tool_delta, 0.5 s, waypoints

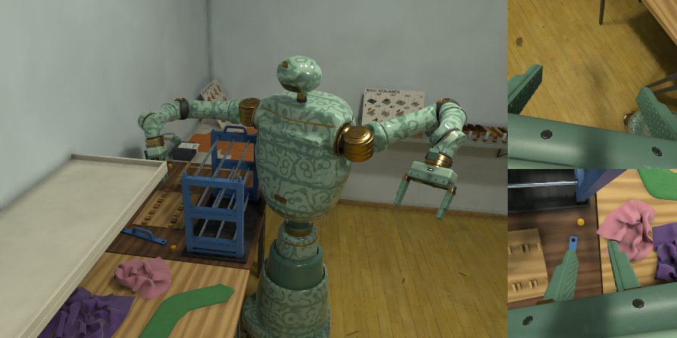R -326 690 1267, 19 95 -26, -1 -26 -97, 36. L 456 563 882, -41 78 -48, -62 15 77, 110. Base. Camera 1004, 1 46 89, 100 -2 0

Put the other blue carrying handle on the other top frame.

R378424633521479536500 B500500500
